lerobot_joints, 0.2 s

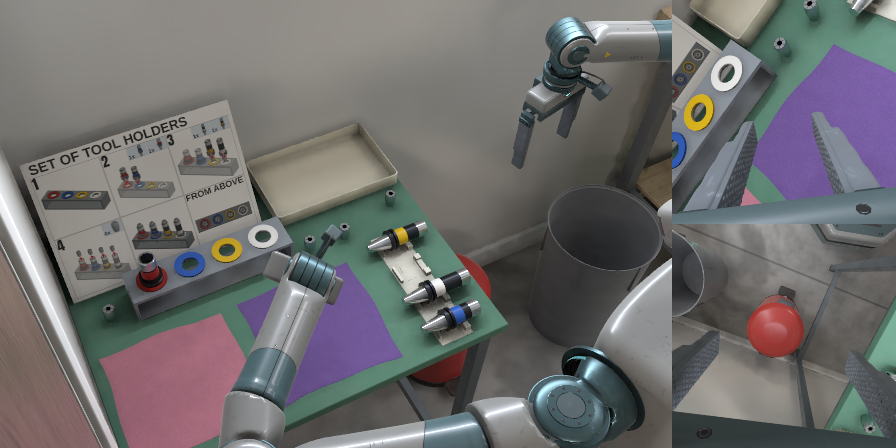R joints 103 54 -88 115 -77 98 -117, 526 -283 209, 0 0 -100, 0 100 0, 128. L joints 90 66 -90 124 -109 58 3, 621 274 142, 53 -30 -80, -78 -55 -31, 56. Torso joints 673. Base. Camera -102 800 1366, 49 -42 -77, -64 -77 1
{"right_j1.pos": 103.5, "right_j2.pos": 53.6, "right_j3.pos": -88.0, "right_j4.pos": 115.4, "right_j5.pos": -77.3, "right_j6.pos": 98.0, "right_j7.pos": -117.1, "right_grip.pos": 100, "left_j1.pos": 90.0, "left_j2.pos": 66.2, "left_j3.pos": -89.8, "left_j4.pos": 123.7, "left_j5.pos": -109.5, "left_j6.pos": 57.5, "left_j7.pos": 2.8, "left_grip.pos": 44, "t1.pos": 673.5, "forward.pos": 0.0, "left.pos": 0.0, "turn_left.pos": 0.0}

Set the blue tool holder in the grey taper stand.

{"right_j1.pos": 104.0, "right_j2.pos": 53.6, "right_j3.pos": -88.6, "right_j4.pos": 115.4, "right_j5.pos": -77.0, "right_j6.pos": 97.8, "right_j7.pos": -117.2, "right_grip.pos": 100, "left_j1.pos": 94.5, "left_j2.pos": 58.7, "left_j3.pos": -92.2, "left_j4.pos": 127.8, "left_j5.pos": -106.1, "left_j6.pos": 68.3, "left_j7.pos": 3.4, "left_grip.pos": 44, "t1.pos": 671.7, "forward.pos": 0.0, "left.pos": 0.0, "turn_left.pos": 0.0}
